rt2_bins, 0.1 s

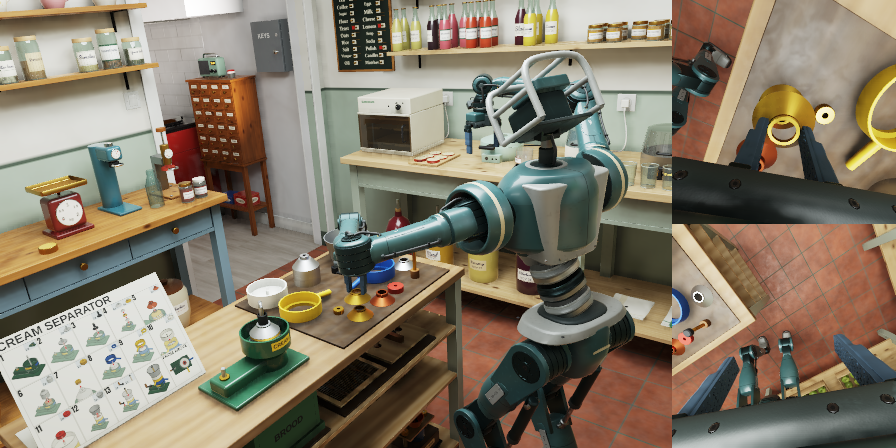R 476 -203 397, 0 0 -100, 0 -100 0, 110. L 371 392 100, 1 -1 -100, 85 53 1, 36. Base. Camera -955 1119 870, 83 -43 -35, -49 -87 -10

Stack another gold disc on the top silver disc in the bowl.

0 128 128 128 128 128 128 0 126 138 143 128 128 128 191 128 128 128
